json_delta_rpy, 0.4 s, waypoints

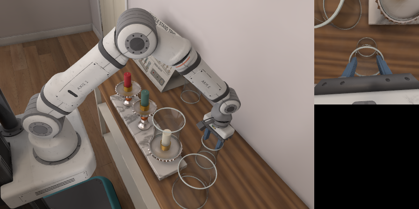R 596 -217 127, 0 0 -100, -13 99 0, 51. Base. Camera 117 -595 865, 36 62 -70, 89 -45 6

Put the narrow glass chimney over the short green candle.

{"arm": {"position": {"x": -0.4, "y": 7.5, "z": 59.2}, "grip": 0.49}}
